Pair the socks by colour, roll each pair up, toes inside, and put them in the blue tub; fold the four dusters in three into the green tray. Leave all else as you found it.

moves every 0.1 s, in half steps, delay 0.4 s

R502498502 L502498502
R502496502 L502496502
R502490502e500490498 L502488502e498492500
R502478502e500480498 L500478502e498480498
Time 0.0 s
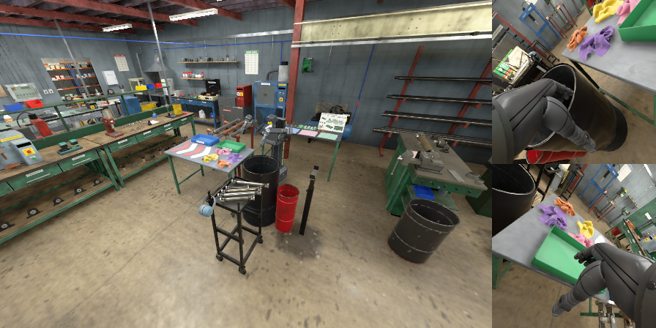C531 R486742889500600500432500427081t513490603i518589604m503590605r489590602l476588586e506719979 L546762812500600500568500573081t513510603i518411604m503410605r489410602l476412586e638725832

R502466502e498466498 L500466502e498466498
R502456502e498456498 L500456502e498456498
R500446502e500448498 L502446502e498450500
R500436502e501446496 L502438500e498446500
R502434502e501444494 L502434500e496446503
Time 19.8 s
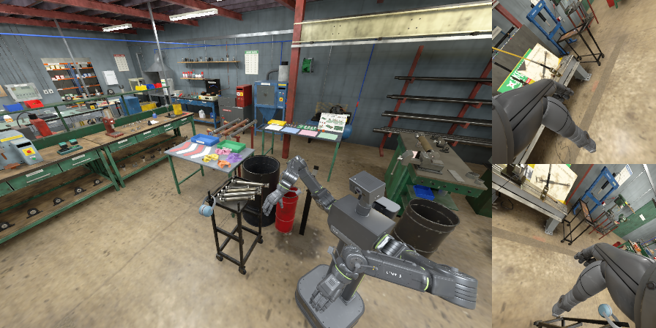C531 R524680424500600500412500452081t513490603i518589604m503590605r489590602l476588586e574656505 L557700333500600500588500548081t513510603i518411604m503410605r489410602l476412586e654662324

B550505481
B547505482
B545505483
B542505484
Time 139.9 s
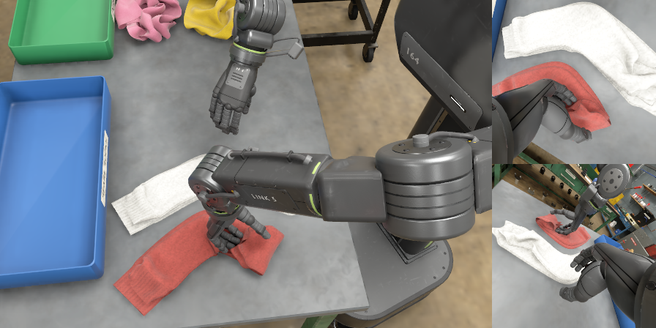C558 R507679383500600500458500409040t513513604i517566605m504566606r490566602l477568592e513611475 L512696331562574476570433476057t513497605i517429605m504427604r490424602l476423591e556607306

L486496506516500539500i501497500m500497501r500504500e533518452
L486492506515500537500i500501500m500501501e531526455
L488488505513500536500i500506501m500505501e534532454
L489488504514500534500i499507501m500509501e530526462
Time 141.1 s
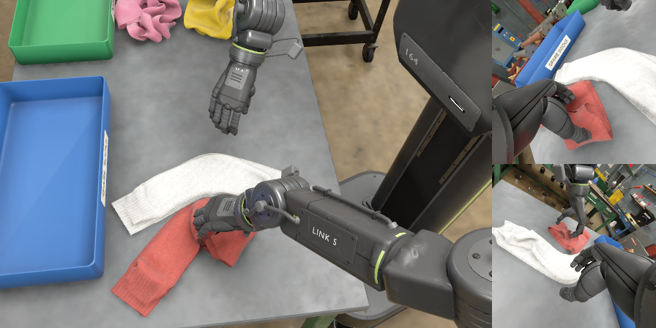C558 R506679383500600500458500409040t513513604i517566605m504566606r490566602l477568592e513611476 L502694334502600499594498467061t513497605i517424605m503423605r490423602l476423591e572613282

L513498488503506508500t500494500i500508500m500508500r500509500l500508501
L524498479508510515500t500490500i500512500m500512500r500512500l500510500
L530498470511516523500t500490500i500506500m500505500r500505500
L532500471515520528500t500493500i500505500m500505500r500504500l500498498
L527498473515522532500t500498500r500507500l500501499
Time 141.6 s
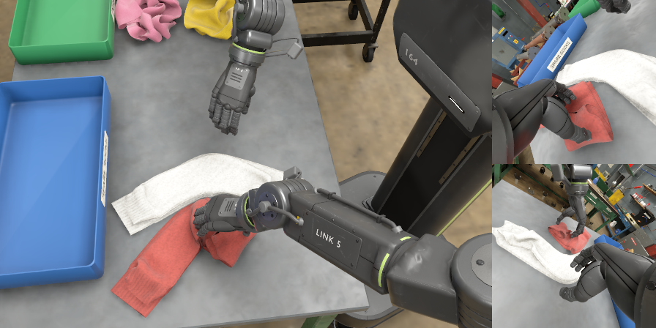C558 R506679383500600500458500409040t513513604i517566605m504566606r490566602l477568592e513611476 L502693334500600500594500467060t513497605i517425605m503425605r490424602l477424591e573614282

L522500478515524532500r500502500l500501500
L516506486514522530500t500498500i500502500
L508514493512516521500t500499500i501500500
L499530502509510513500i501500500
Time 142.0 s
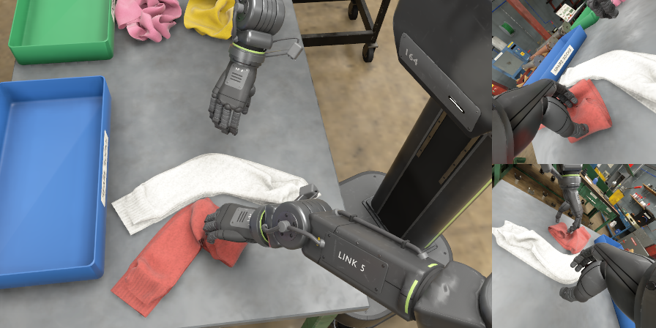C558 R506679383500600500458500409040t513513604i517566605m504566606r490566602l477568592e513611476 L505693331489599505591512459040t513487605i517434605m503434605r490433602l477433592e582618275

L492540507i500499500
L493534505
L496518504
hold
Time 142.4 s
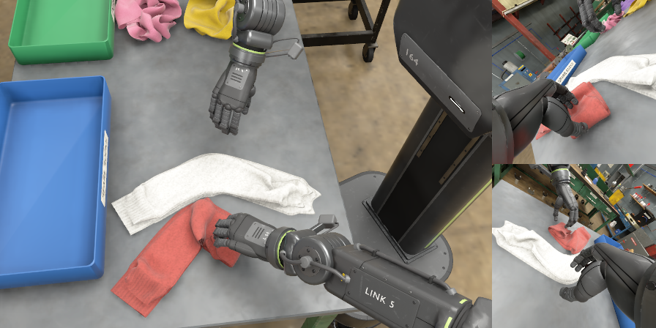C558 R506679383500600500458500409040t513513604i517566605m504566606r490566602l477568592e513611476 L508694328473595516581531450036t513485605i518437605m503436605r490436602l477434592e592626270

hold
hold
L500504500501500503500t500496500i500503500m500503500r500502500l500503500
L500506500504498506500t500494500i500506500m500505500r500505500l500505500
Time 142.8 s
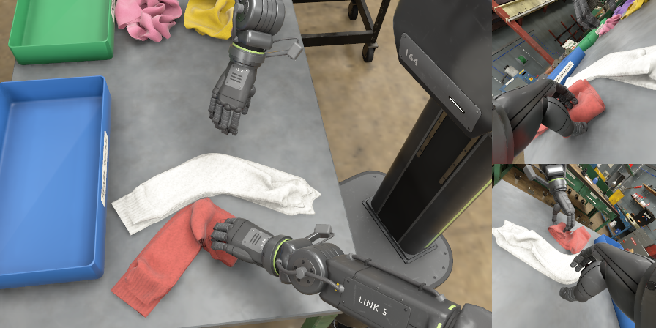C558 R506679383500600500458500409040t513513604i517566605m504566606r490566602l477568592e513611475 L506699329471594519579534449036t513485605i518436605m503436605r490436602l477434592e591631271

L500506500504498509500m500505500l500505500
L501506498506498510500t500495500i500506500m500505500r500504500l500505500
L500506500506500510500t500496500i500506500m500505500r500504500l500505500
L500504500506500510500t500496500i500506500m500505500r500504500l500505500
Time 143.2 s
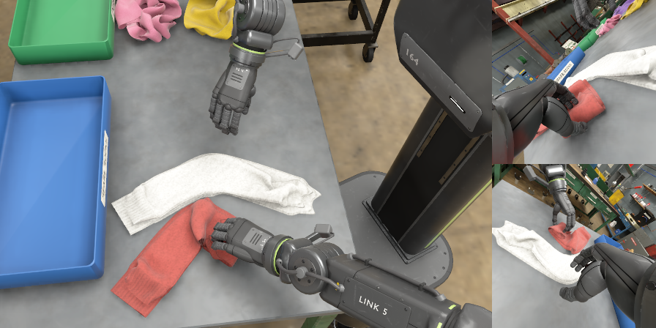C558 R506679383500600500458500409040t513513604i517566605m504566606r490566602l477568592e513611475 L506699329471594519579535449033t512483605i518438605m503438605r490437602l477436592e591631271

L500504500506500510500t500497500i500506500m500505500r500504500l500505500
L500504500506500510500t500497500i500506500m500506500r500504500l500505500
L500504500506500510500t500497500i500507499m500506499r500504500l500505500
L501504503506500510500t500497500i500507499m500506499r500504500l501505500
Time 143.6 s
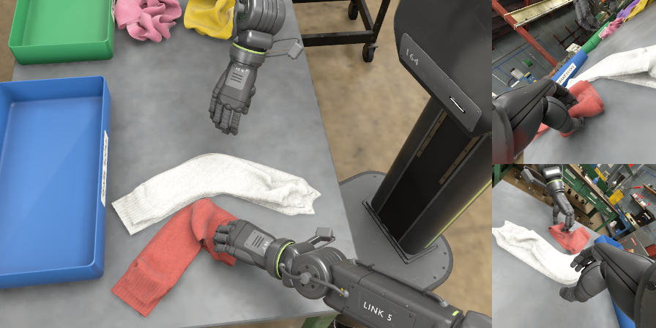C558 R506679383500600500458500409040t513513604i517566605m504566606r490566602l477568592e513611475 L506700329466591522577541451018t513475604i518445606m503444605r490442602l476443592e594637270

L501506503506500510500t500496500i500508499m500506499r500504500l501506500
L499508502506500510500t500501500m500506500r500504500l500505500
L500508500506500510500i500505499m501506499r500504500l500505500
L500510500504498509500i499503499m501507499r500504500l500505500
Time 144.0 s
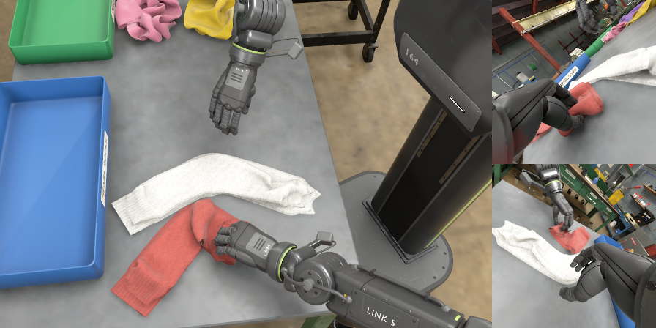C558 R506679383500600500458500409040t513513604i517566605m504566606r490566602l477568592e513611475 L505700329461588525574547452009t513472604i518451606m503450606r490447602l476449592e597642271

L500510500504498506500m500508499r500505500l500506500
Lt500497499i499506498m500503498r500508500l500504500
Lt501492498i500510497m500504497r500508500
Lt501487496i499512496m501505496
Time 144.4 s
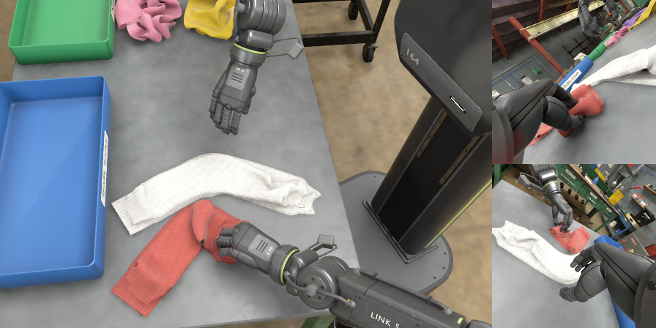C558 R507679383500600500458500409040t513513604i517566605m504566606r490566602l477568592e513611475 L505700329456585529571553454007t512472604i518452607m503453607r490452602l477455592e600646271

Lr500504499
hold
Lr501504498
hold
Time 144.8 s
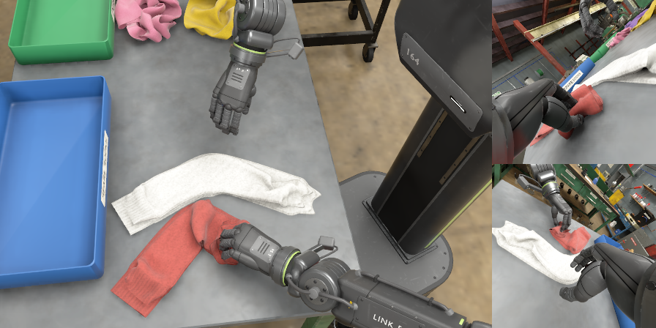C558 R507679383500600500458500409040t513513604i517566605m504566606r490566602l477568592e513611475 L505700329454584529570555455006t513471604i518453607m503454606r489458603l476460592e601649272

hold
L499502502496500491500
L498494504490500484500r500503499
L498486504486500475500
L501478503483500471500
L504472502480500468500
L507470499479498465500r501503499
L513470497478494464500
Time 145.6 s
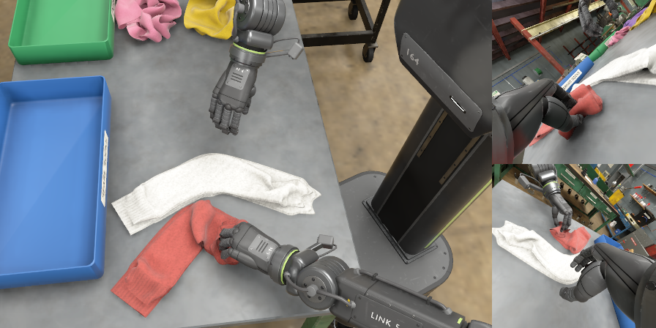C558 R506679383500600500458500409040t513513604i517566605m504566606r490566602l477568592e513611475 L505700330457586527572551454005t513471604i517453607m503454606r489460603l477460592e599646271

L521468495479490462500
L530470495477488462500
L536472496477486462500e454380548
L538478496479484462500e465408543
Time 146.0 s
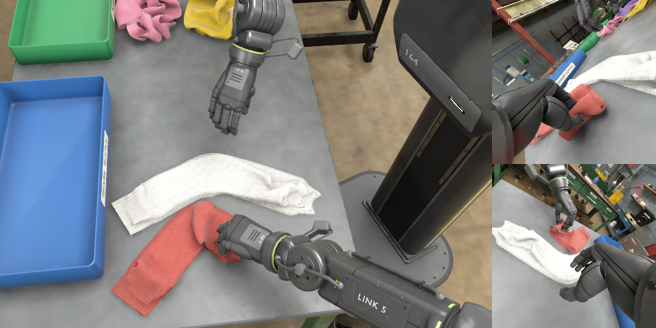C558 R506679383500600500458500409040t513513604i517566605m504566606r490566602l477568592e513611475 L505696330473595518580533449005t513472604i517454606m503455605r489460603l477460592e589628271

L538484499482482464500e478442531
L541488503485480468500e486472520
L542492505488480470500e494492508
L540494504488482474500e497504501
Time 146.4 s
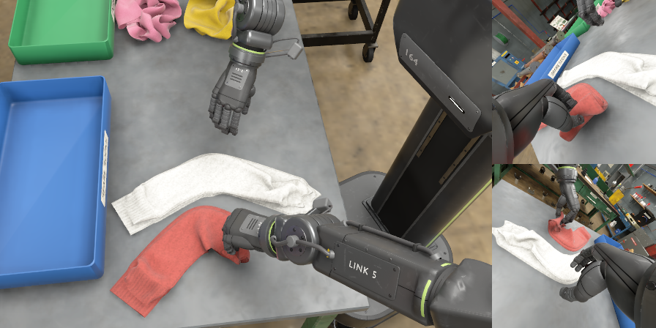C558 R506679383500600500458500409040t513513604i517566605m504566606r490566602l477568592e513611475 L510692328493600505587508452005t513472604i517454606m503455605r489461603l477460592e581607276

L536496504491484478500e500514496
L523498503494490486500e500512496
L514500503497494492500
L506500501
